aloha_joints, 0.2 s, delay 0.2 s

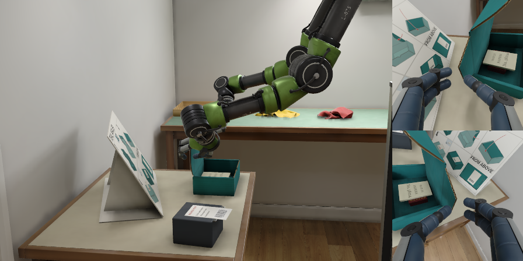R joints 17 19 56 44 -101 -22, 594 -182 162, 51 66 -55, 86 -39 32, 20, tips 0 -19 145, 12 18 147, -12 18 146. L joints 13 19 56 45 -100 -20, 597 155 161, 49 -67 -56, -87 -37 -32, 20, tips 0 19 146, 12 -18 146, -12 -18 146. Torso joints 833. Base. Camera 322 1608 583, 17 -96 -23, -99 -17 -2
[0.230, 0.332, 0.982, 0.777, -1.747, -0.355, 0.16, 0.000, 0.019, 0.146, 0.012, -0.018, 0.146, -0.012, -0.018, 0.146, 0.290, 0.337, 0.970, 0.769, -1.771, -0.391, 0.16, 0.000, -0.019, 0.145, 0.012, 0.018, 0.147, -0.012, 0.018, 0.146, 0.833, 0.000, 0.000, 0.000]

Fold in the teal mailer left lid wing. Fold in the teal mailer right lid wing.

[0.230, 0.333, 0.980, 0.777, -1.745, -0.357, 0.16, 0.000, 0.019, 0.146, 0.012, -0.018, 0.146, -0.012, -0.018, 0.146, 0.290, 0.339, 0.968, 0.769, -1.770, -0.392, 0.16, 0.000, -0.018, 0.145, 0.012, 0.018, 0.147, -0.012, 0.018, 0.146, 0.833, 0.000, 0.000, 0.000]
